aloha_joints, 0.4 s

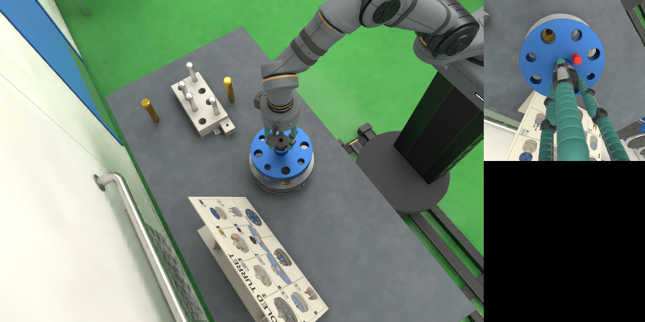R joints 16 -6 44 90 -14 53 69, 620 -120 196, 0 0 -100, -100 6 0, 46. Torso joints 872. Base. Camera 879 301 1122, -13 -42 -90, -86 50 -11
[0.284, -0.099, 0.776, 1.577, -0.239, 0.919, 1.203, 0.36, 0.872, 0.000, 0.000, 0.000]

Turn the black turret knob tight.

[0.165, 0.064, 0.773, 1.582, -0.239, 0.914, 2.020, 0.30, 0.872, 0.000, 0.000, 0.000]
